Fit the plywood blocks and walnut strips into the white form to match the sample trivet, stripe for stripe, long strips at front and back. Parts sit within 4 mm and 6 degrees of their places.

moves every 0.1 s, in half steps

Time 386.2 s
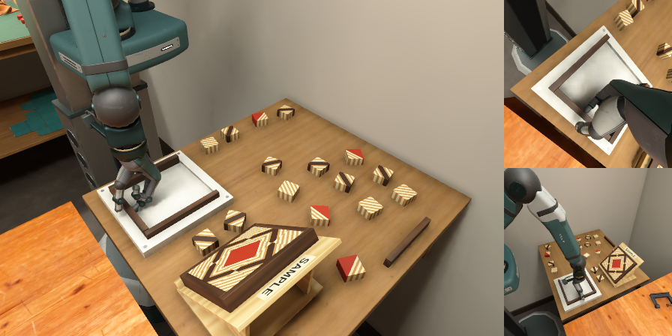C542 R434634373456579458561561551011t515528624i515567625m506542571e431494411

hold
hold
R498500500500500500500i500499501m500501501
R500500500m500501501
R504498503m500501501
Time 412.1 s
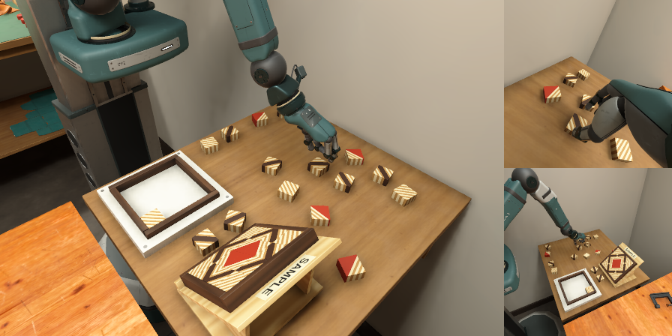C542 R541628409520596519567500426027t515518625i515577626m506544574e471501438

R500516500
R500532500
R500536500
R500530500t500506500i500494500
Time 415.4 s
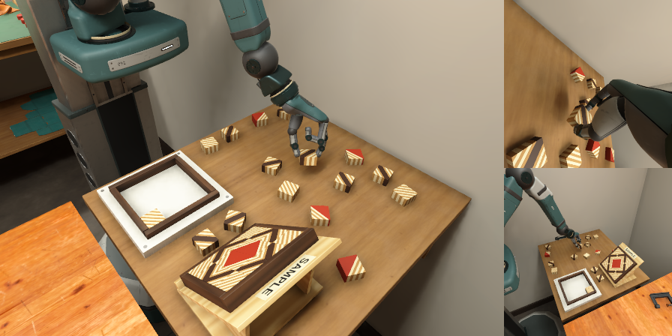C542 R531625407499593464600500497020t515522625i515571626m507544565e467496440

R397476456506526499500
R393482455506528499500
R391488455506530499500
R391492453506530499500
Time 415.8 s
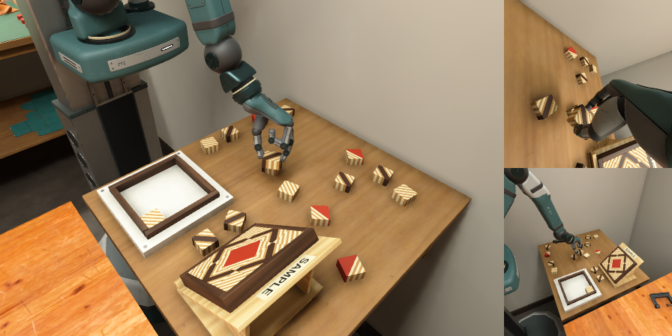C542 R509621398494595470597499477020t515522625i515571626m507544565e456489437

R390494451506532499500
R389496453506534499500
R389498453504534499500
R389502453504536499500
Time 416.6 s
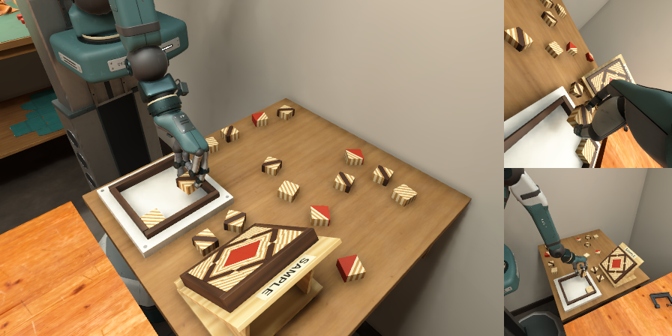C542 R465622381485597483574500433020t515522625i515571626m507544565e437485426

R431516469502524498500
R450516477502518500500
R470510488
hold
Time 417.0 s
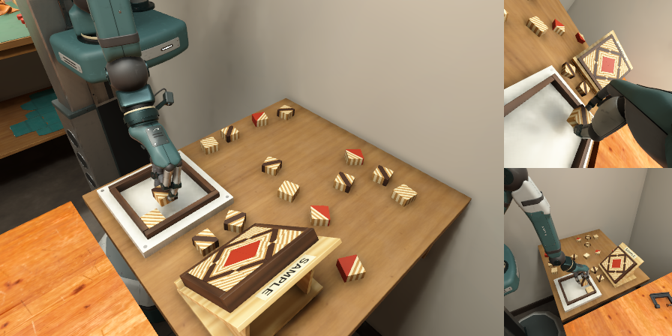C542 R454625377484598487565500424020t515522625i515571626m507544565e433486421

hold
hold
R500516500496496501500
R502532502493492503500
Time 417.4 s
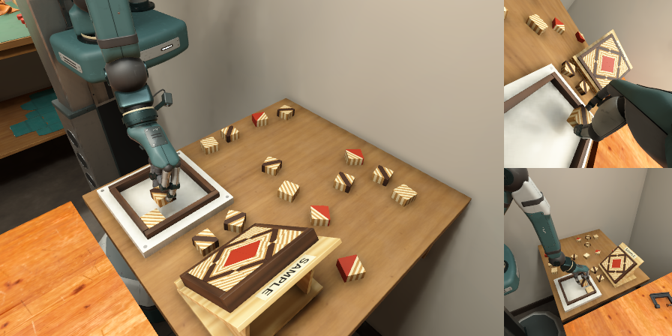C542 R454626377483597485566500425020t515522625i515571626m507544565e433487420

R500538502495494503500
R498532498
R496524497
R496516497t500505499i500494499m500501500
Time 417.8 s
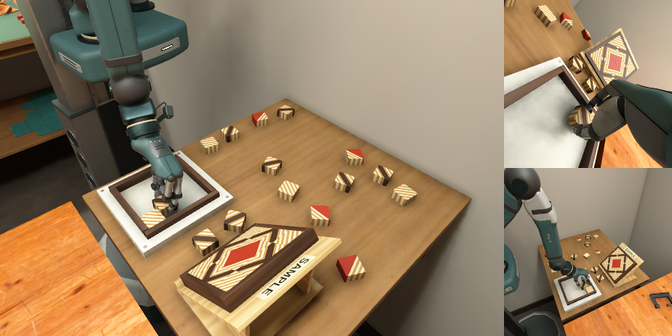C542 R453633376482597483568499426020t515522625i515571626m507544565e436493414

Rt500502500i500498500m500501500
R498502500496500499500t500499500i500501500m500499500
R497500504487500495500t500497500i500503500m500499500
R499498506478500489500t500495500i500505500
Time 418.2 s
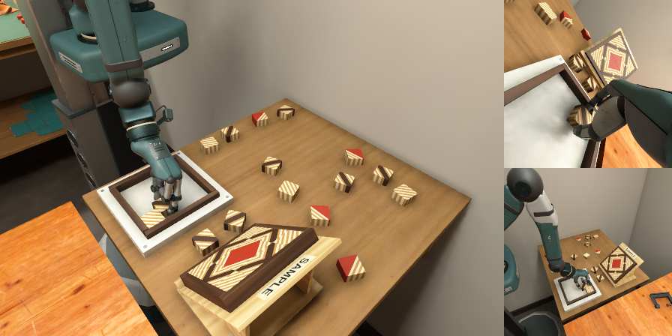C542 R453634376484596479568495426022t515520625i515572626m507544565e437495412

R499496506472502486500i500505500m500500504
R502496502473504484500t500498500i500503500m500500506
R508498491480504486500i500500499m500500506
R516498481490502490500t500501500m500500506
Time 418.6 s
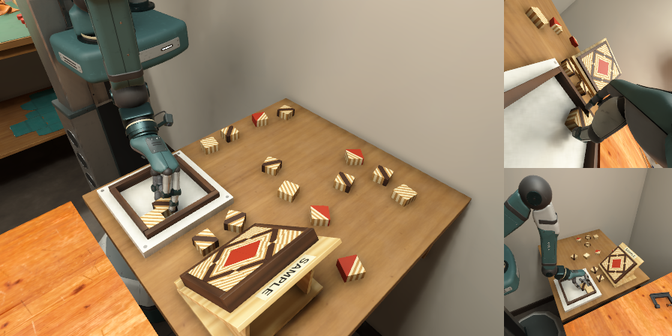C542 R453633376493593464565477428028t515517625i515577626m507543569e439502407

R519500477
R516500483
R508500491
hold
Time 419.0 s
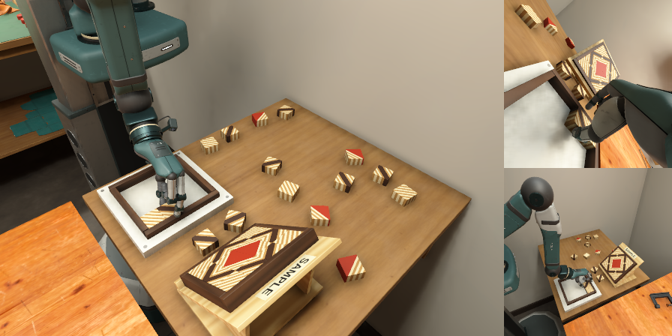C542 R457633372495592461564473428027t515517625i515576625m507543574e440503407

hold
R497498504
R496494507t500502499
R501480506500500500500
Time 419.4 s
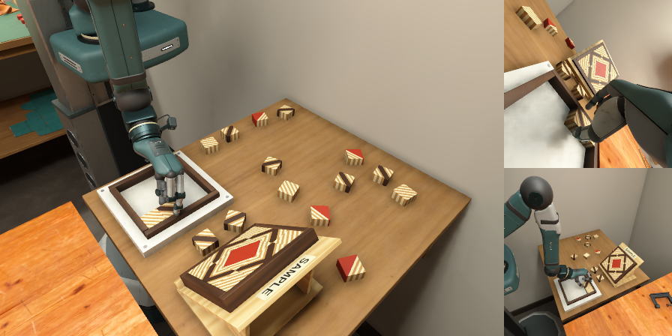C542 R456632373495592461564473428026t515518624i515576625m507543574e440502407

R513464505500498498500t500500499
R545460511505492495500t500499500
R576466518509488494500
R600476521514486493500
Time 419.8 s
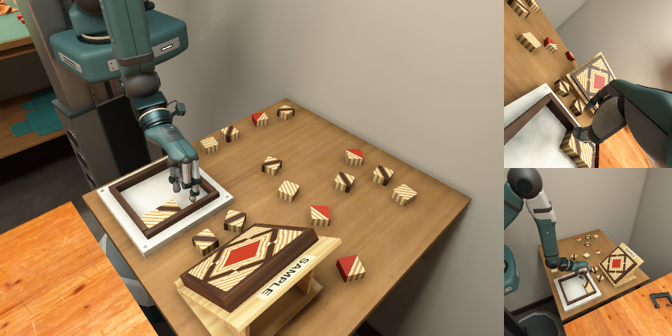C542 R468624376501594465567474431027t515517624i515576625m507543574e441494415

R612484523516484493500
R617488526516484493500
R617490526516486493500
R619494527516488493500
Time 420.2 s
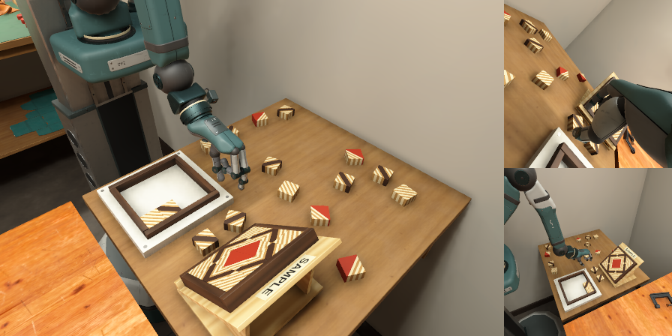C542 R492622381508597477573478436027t515517624i515576625m507543574e449491424

R617496526516490493500
R619498529516490493500
R619498529515492495500
R617502526515492497500
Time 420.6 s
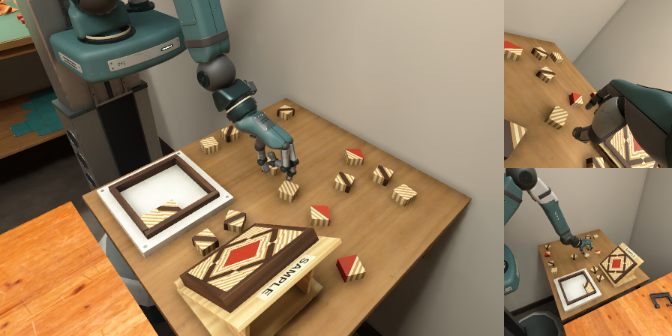C542 R516622386513599488577483438027t515517624i515576625m507543574e457494429

R617502526515494497500
R619504527515496497500
R619504529515498497500
R617506528515498499500
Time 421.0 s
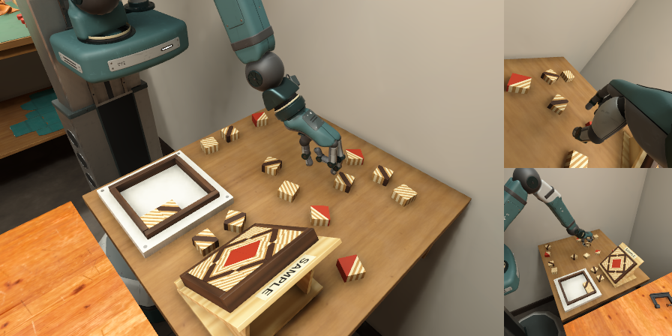C542 R541623392514599500578489439027t515517624i515576625m507543574e466500433

R615508526515498499500
R615510526515500499500
R613512525515502499500
R605514524512502500500
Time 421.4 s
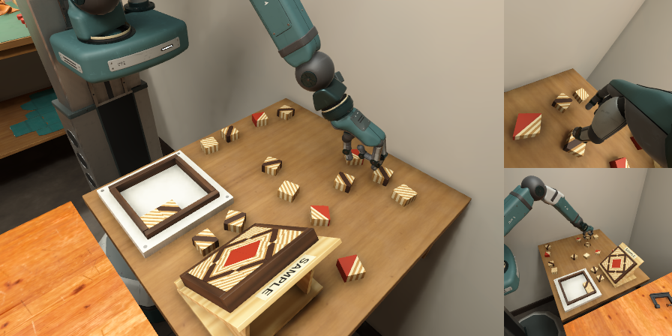C542 R565625398513599511578496438027t515517624i515576625m507543574e476511435

R592514521510502500500
R571514515508502500500
R549512510506502499500
R525508505
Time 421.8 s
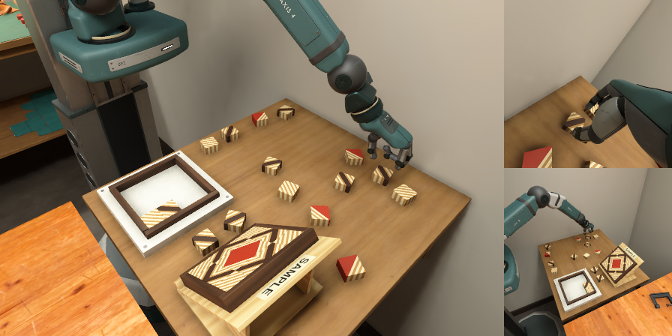C542 R578628401513598516577500437027t515517624i515576625m507543574e483522436

hold
hold
R498500500
R500502500
